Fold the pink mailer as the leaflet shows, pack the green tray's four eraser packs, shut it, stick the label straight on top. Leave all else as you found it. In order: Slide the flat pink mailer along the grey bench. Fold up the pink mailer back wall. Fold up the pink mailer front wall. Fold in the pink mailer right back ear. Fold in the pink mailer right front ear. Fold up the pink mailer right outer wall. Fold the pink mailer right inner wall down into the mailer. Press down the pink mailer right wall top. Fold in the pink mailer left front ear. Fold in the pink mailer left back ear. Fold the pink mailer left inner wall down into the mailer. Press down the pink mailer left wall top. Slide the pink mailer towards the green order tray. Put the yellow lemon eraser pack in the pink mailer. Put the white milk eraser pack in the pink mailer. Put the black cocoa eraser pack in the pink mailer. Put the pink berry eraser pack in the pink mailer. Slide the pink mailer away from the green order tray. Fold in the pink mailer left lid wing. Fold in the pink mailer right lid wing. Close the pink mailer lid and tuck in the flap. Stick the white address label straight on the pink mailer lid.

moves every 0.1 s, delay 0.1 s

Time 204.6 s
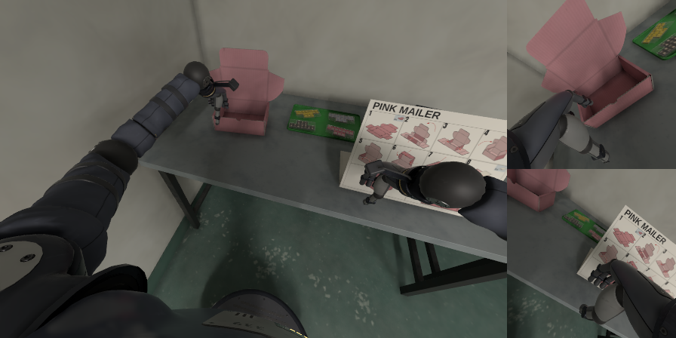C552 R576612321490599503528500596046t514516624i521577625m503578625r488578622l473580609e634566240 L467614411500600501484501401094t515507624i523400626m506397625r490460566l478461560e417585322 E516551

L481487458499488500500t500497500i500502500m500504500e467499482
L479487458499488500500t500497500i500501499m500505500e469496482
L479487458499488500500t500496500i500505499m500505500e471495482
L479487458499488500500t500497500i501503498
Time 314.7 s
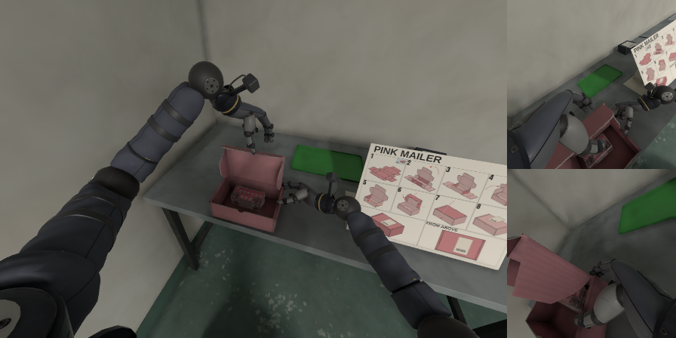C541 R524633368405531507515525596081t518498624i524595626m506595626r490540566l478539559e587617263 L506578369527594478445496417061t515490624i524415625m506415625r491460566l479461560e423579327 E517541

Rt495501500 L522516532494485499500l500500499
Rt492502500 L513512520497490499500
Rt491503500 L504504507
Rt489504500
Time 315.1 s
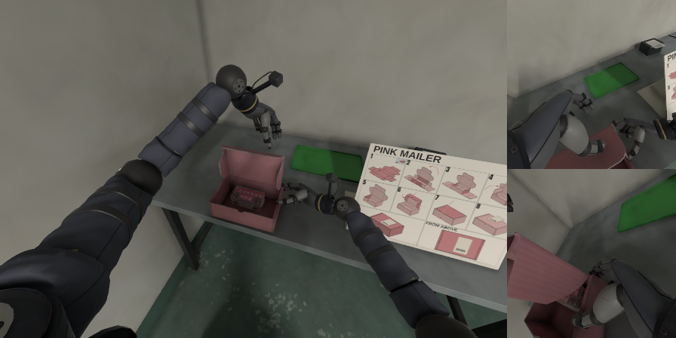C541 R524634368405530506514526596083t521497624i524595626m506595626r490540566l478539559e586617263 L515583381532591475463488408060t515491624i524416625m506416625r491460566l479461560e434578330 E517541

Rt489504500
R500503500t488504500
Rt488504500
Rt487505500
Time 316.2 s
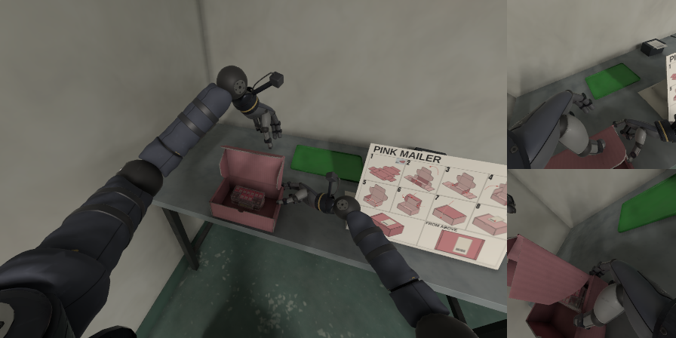C541 R524633368405530506514526595082t517498624i524595626m506595626r490540566l478539559e586617264 L515583381532592476463489408060t515491624i524416625m506416625r491460566l479461559e435578330 E517541

Rt485507499
R501506499501500499500t485507499
L501500501
Rt484507499
hold
Rt484507499 L499506500499499500500t500499500m500501500
L498514498499497500500
L496518492498496500500i500501500
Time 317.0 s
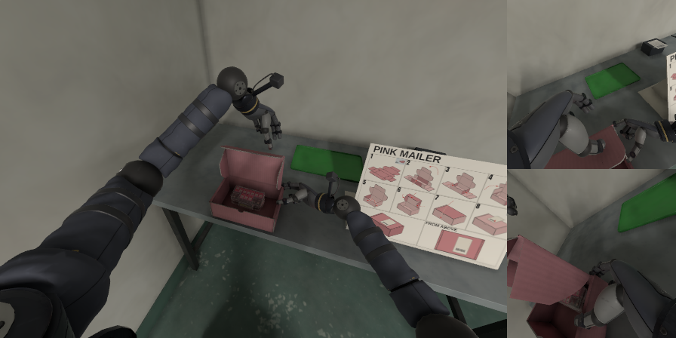C541 R524633368405529506515526595082t516498624i524595626m506595626r490540566l478539559e586617264 L515584381533591476464488407059t515490624i524416625m506416625r491460566l479461559e434578330 E517541

Rt483508499 L494515485498496500500
L493512480498497500500t500499500m500501500
L492510478i500501500
Rt483508498 L493511479500499500500t500497500i500502500
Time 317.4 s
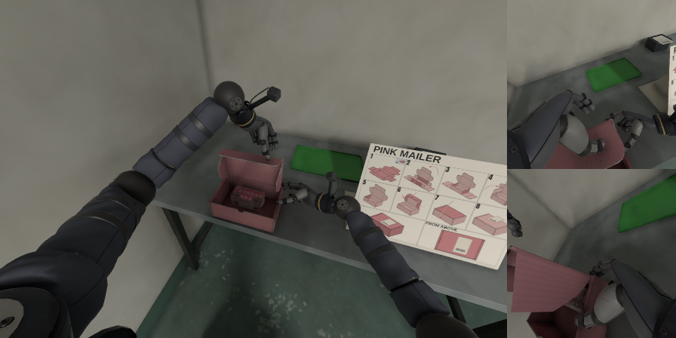C541 R524633368405529506514526595081t516499625i524595626m506595626r490540566l478539559e586617264 L513590374534591476469486406057t515489624i524417625m506417625r491460566l479461559e430584327 E517541

R501507500 L494515482502500500500t500493500i500504500m500503500r500500499l500500499
L496518485505500499500t500486499i499508500m500507499r500500497l501500497
L497520489509500498500t501479497i499512499m500511498e480513487
L498520492512500498500t501479495i499513498m500512497r500500497l501499497
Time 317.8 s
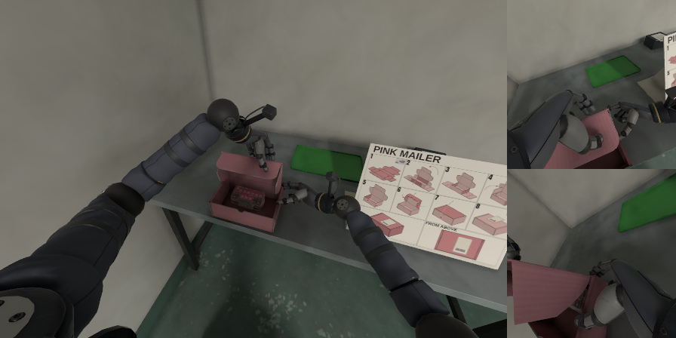C541 R524633368405529506514526595082t515498624i524595626m506595626r490540566l478539559e586617264 L510596367535592481470492405041t516479624i523423625m506422625r491460564l479461558e423589323 E517541

L498518495514500498500t499507501i501499500m500501501r499500502l500500502
L499517495515500498500t499506502i500497501
L498516492517500499500t499504501i500498501m500497501r500500501l500500501
L497515489518499499500t499497500
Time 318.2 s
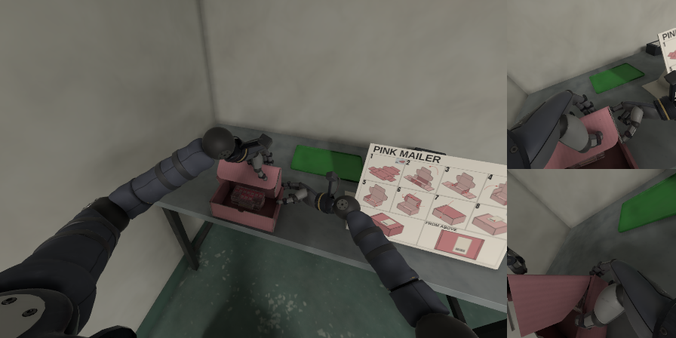C541 R524633369405529506515526595081t515499624i524595626m506595626r490540566l478539559e586617264 L509602364538592501470514406038t516478624i523425625m506424625r490460564l479461558e415595317 E517541

L497515487518499499500t499499500i500501500m500501500r500499500l501500500
L497515487518498499500t498502500m500501501r500500502l500500502
L498516489518498500500t498503500
Rt483508499 L498516490518498500500t498503500m500502500
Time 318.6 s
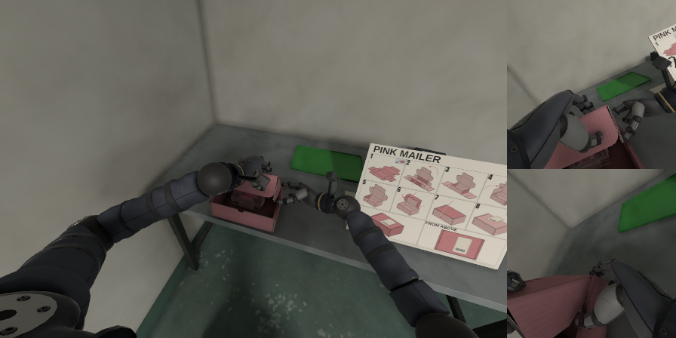C541 R524633369405529506514526595081t515499624i524595626m506595626r490540566l478539559e586617264 L508607359539588527472539412038t517478624i523426625m506425625r490459565l479461559e408601309 E517541

L498516491518498499500t498502500m500502500
L498518491518497499500i501500500
L498520491518496499500t498500500e496521472
Rt484508498 L498520491516497499500e496519472
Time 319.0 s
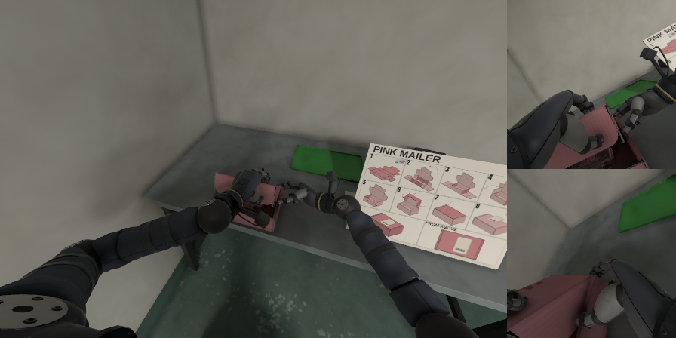C541 R524632369405529506514526595081t515499625i524595626m506595626r490540566l478539559e586616265 L507613354539577550476561424041t516481624i524426625m506426625r490460566l479461560e405610298 E517541

Rt495505500i500499500m500499500 L498519493514498499500e497517474
Rt499508501i500497501m500496500r500501498l501500499 L498518494510499499500t500495500i499503500m500503499r500500499l500500499
Rt500509501i500496501m500495500r500500497l501500497 L498518494t500492499m500504499r500500497l500500497
Rt498507501i500498500m500497500r500500497 L498514495
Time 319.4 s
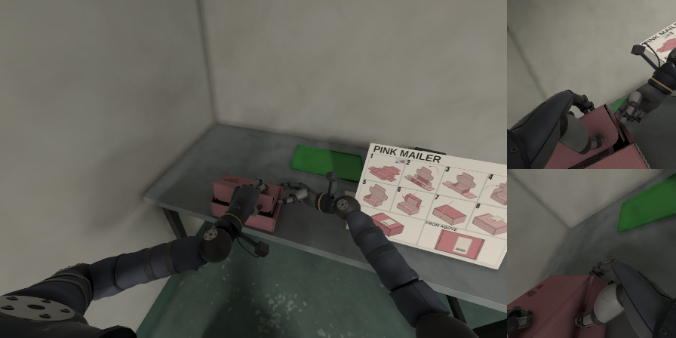C541 R524633368405530506514526595079t519499625i524593626m507594626r490540565l479539558e586616264 L505619351539567564479573435040t516481624i524426625m506426625r490460566l478461559e403616288 E517541

Rr500500497 Li500503500m500505499r500500497
Rt495506500r500500497l500500498 Lt500496499m500504499r500500497l501499498
Rt495505500r500500497 Lt500498500i500502500l501499498
Rt495504500i500501500m499498500r500501498l500501498 Lt500499500m500502499r500499498
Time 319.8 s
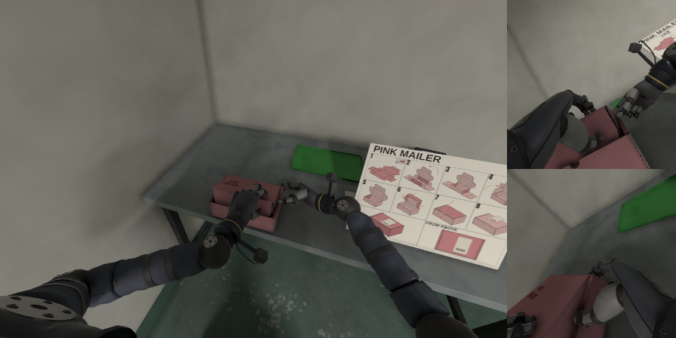C541 R524633368405530506514525596078t520500625i524592626m507594626r490540562l479539556e586617264 L505621349539567564479574436038t516479624i524427626m506426625r490460562l479460556e402617285 E517541

Rt495503500m499499500l500501500 Li500500499
Rt495502500i500502500r500501501l500500501 Lt500499500m500501500r500500501l500500501
Rt495502500r500500502l500500502 Lr500500502l500501502
Rt495502500m500499500r500500503l500499502 Lt500498500i500501500m500502500
Lt500496499i499502500m500503499l500501500
Rm500500499l501500502 Lt500495499r499500498l500499498
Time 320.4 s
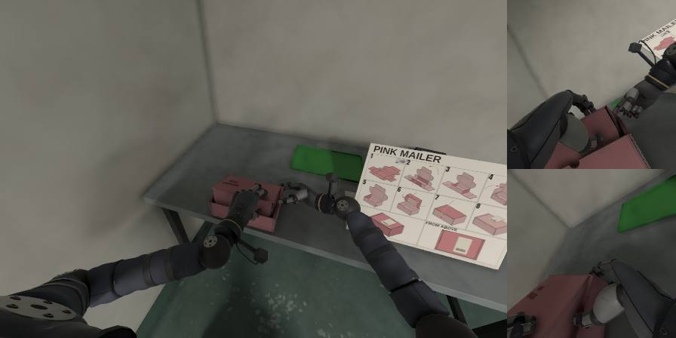C541 R524633368405530507515525596080t520498624i524594626m506594626r490541562l478540556e586617264 L505621349539567564479573436039t516480624i524427625m506426625r490459562l479460557e402617285 E517541

Rr500500501
R502499500t495501500 L500500501497499501500t500498500i500501500m500501500r500500499l500500499
R506491501502500499500t494500500i500502499m500501500r500500502l500500501e508495500 L500498500491498505500t500500501i501500500m500500501r501500502l500501501
R517483501t495498500i500504499m500503500l500500501 L500498498486497508500t500502500i501498500m500498500
R530476500502499500500t498497500i500504500m500504501 L501498496484497509500t500503500i500497500m500497500r500500501
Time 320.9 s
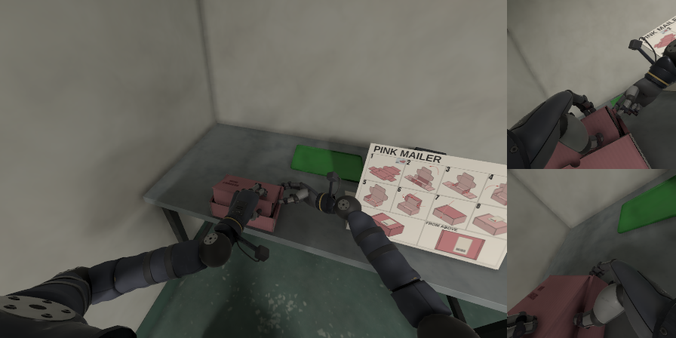C541 R525632368405531507515525596081t517499624i524594626m506594625r490541564l479540558e588616264 L505621349536572560478569431040t516481624i524427625m506425626r490459561l478460555e403617287 E517541

R529480498r500500501l500499501 L501499494484497509500t500501500i500499500m500500499l500500501
R513491498501499500500 L501500494484498509500t500502500i500499500m500500499
R500500499 L500505493484499508500t500504500i500496500m500497500r500500501l501500501
R498501500 L498513493484499507500t499504500i500494500m500496500r500500502l501500502e510497512
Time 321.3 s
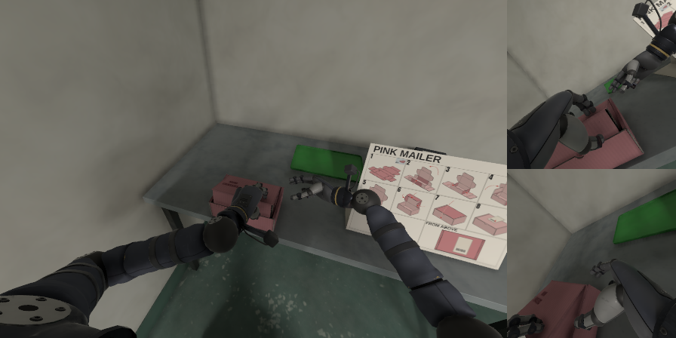C541 R534625368405531506514523596088t515496624i524598626m507598626r490541566l479539559e593613263 L504621346523587543473548416045t516483624i524423625m506422625r490459562l478461556e409616295 E517541

L498519494487499505500t499504500m500497500e506499506
L499520497490499503500i500498500r500500502l500500502e503501501
L499518498493500502500
L499515499i500501500r500501501
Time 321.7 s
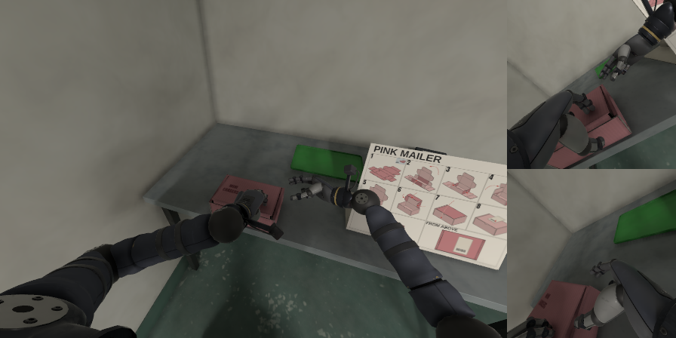C541 R534625368405531506513523597088t515496624i524598626m507598626r491541566l479539559e593613262 L504628343515596525471529409055t515487624i524418625m507417625r490459564l479461558e413615298 E517541

L500512500r500501501
L500512500m499502501
L500508500498500501500
L500500501m499504502
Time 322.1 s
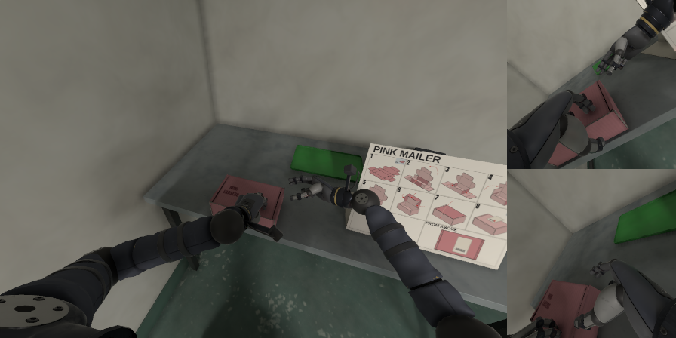C541 R534625368405531506513522597088t515496624i524598626m507598626r491541566l479539559e593613263 L504631344515596525471528409056t515488624i524419625m506416624r490460566l479461559e412616297 E517541

L500490501m500505502
L499479501499500500500m500505501
L500477500m500502500
L500487499m500499499
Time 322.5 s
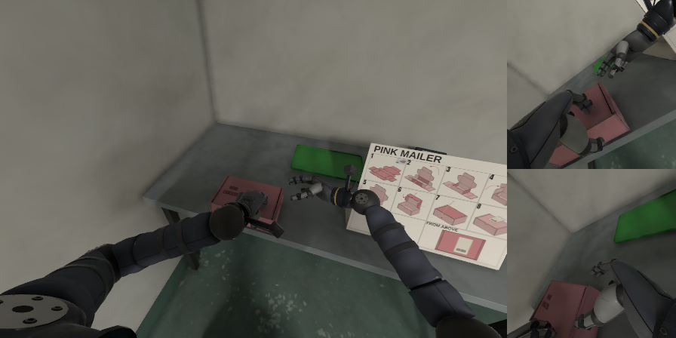C541 R534625367405531506513523596088t515496624i524598626m507598626r491541566l479539559e593613262 L503629343514596523470526408054t515488624i524419625m506419626r490460566l479461559e413615298 E517541

hold
R500500500 L500500501
hold
hold
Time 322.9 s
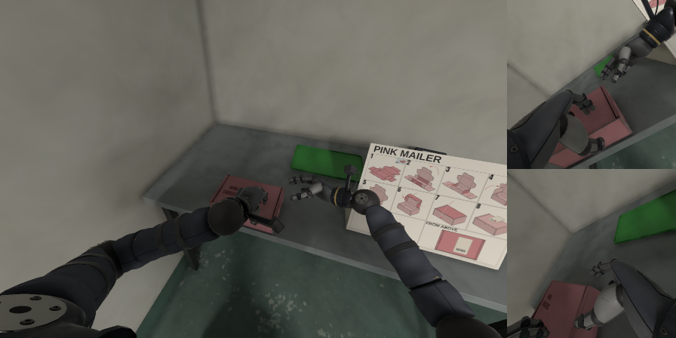C541 R534625367405531506513523596088t515496624i524598626m507598626r491541566l479539559e593613262 L503624343514596523470526408054t515488624i524419625m506419625r490460566l479461559e414614300 E517541

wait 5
L500499499
hold
hold
hold
R504497490503502498500t500503501m500499500 L501479501e506492513
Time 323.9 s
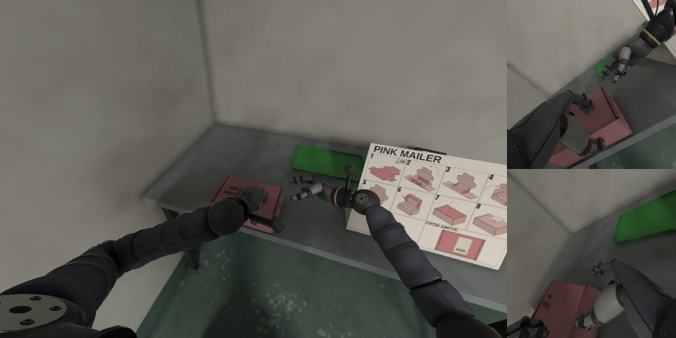C541 R534625367405531506513523596088t515496624i524598626m507598626r491541566l479539559e593613262 L503624343514596523470526408054t515488624i524419625m506419625r490460566l479461559e414614300 E517541

R508494480505504495500t500512502i500496501m500495500r500500499l500501499 L501459504499500501500
R511492475506505494500t500505500i500496500m500496500r499500500l500501500 L503452510499501502500
R511491474507505494500t500501499m500496499 L504454516
R510492475507505495500t500498499m500495500l500500501 L504456521499501501500
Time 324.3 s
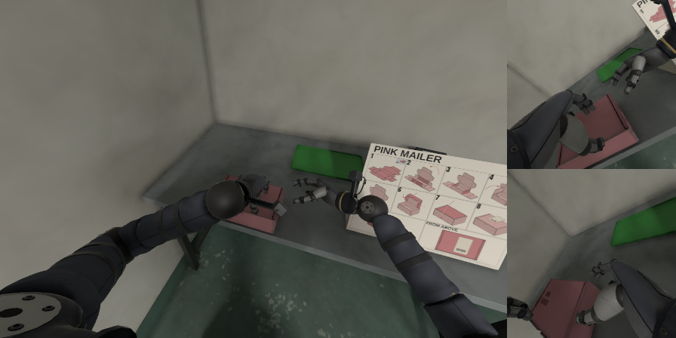C541 R537623361407536513519516597076t515503626i524595626m506595626r490541565l479539559e599615255 L504610345513597522470525408054t515488624i524419625m506419625r490460566l479461559e419610308 E517541

R509492476506505495500t500502500i500498500m500495500 L503458524499501501500
R509493476506505494500t500504500i500497500m500495500 L504458525499501501500
R509493475507505494500i500493500m500495500 L504458525499501502500
R509492475507504495500t500503500i500491500m500495500 L505458525
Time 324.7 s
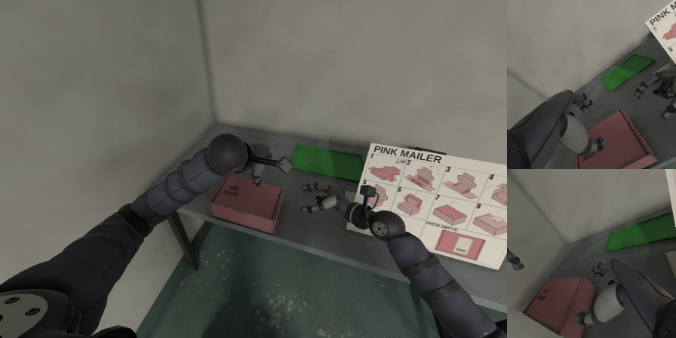C541 R542620351412542524528504596072t515503625i524592626m506589625r490541566l478539560e606616242 L506592355512597520468523408054t515488624i524419625m506419625r490460566l479461559e428600318 E517541

R509492475506504495500t500503500i500494500m500495500 L505458525500501501500t500499500i500501500
R509492476506505495500t500504500m500495500 L504459525499501501500e515467517
R509493476507505494500t500507500i500497500m500495500 L504459525
R510493475507504494500t500504500i500496500m500495500 L504458525500501501500
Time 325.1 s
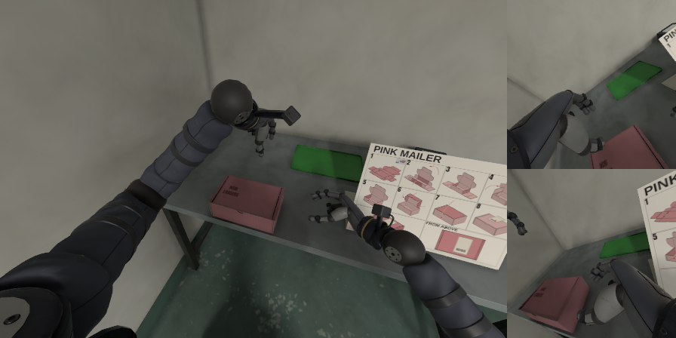C541 R546617340418546534535492593062t515507625i524585626m506583625r490541566l478539560e608618229 L508574365510598518466521408053t515487624i524419625m506419625r490460566l479461559e436587327 E517541

R509493475506504495500t500504500m500495500 L505458525500501501500
R509493478505504495500t500504500i500496500m500496500 L504458525500501501500
R506495483504504496500i500495500 L504459525500501501500m500501500
R503498491503502498500t500504500 L504459525500500501500
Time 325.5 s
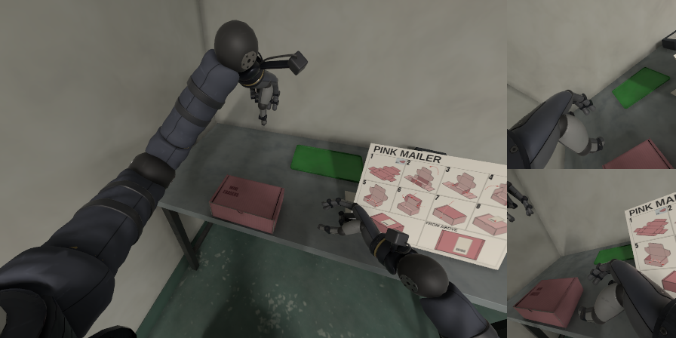C541 R550614331424549543539482590052t515512625i524581626m506578625r490541566l478539560e608619217 L509558375509598517464519409053t515487624i524420625m506419625r490460566l479461559e443572332 E517541

R500500498t500504499m500498499 L504462523499500501500
Rt500511499i500495499m500495499r500500498l501500498 L503476514
Rt500501500i500500499m500501500r501500500l501500500 L501492505
Ri500501500m500502501 L499500501501500500500
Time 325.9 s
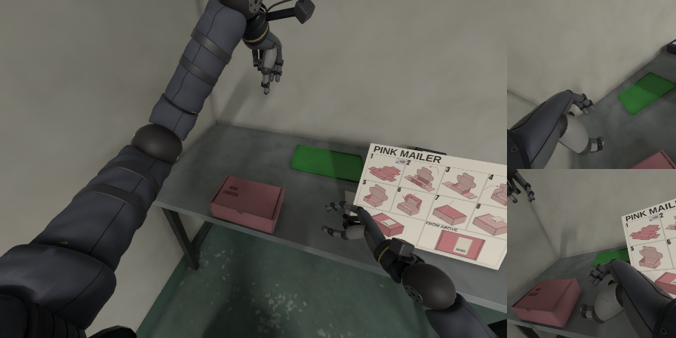C541 R551613328426549547541478588041t515519624i524576626m506574625r490541565l478539559e607620214 L511541385507599515463517409053t515487624i524420625m506420625r490460566l479461559e450557333 E517541

Rr500500501
hold
hold
hold
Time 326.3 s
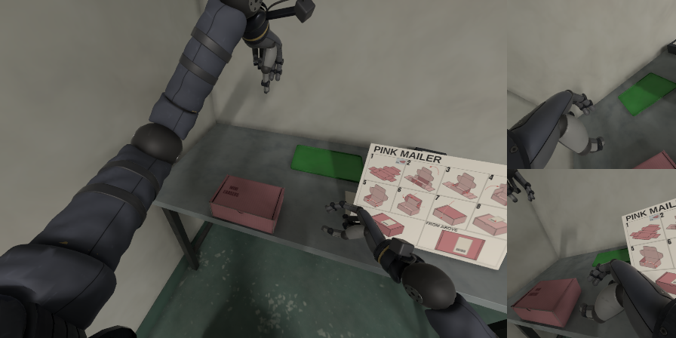C541 R551613328426549546541478588044t515518624i524577626m506576625r490541566l479539560e608619214 L511541386507598516463518409052t515487624i524420625m506420625r490460566l479461559e450557333 E517541

R501499499
hold
hold
hold
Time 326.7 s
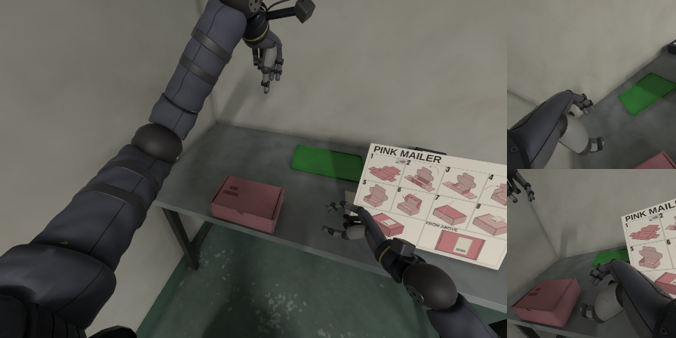C541 R551613328426549547541478588044t515517624i524577626m506576626r490541566l479539560e608619214 L511541386507598516463518409052t515487624i524420625m506420625r490460566l479461559e450557333 E517541

R501500500
R506498502502502500500
R517495505505505499500e500500495
R531493508509509498500e500500490
R546490509512512496500e498500485
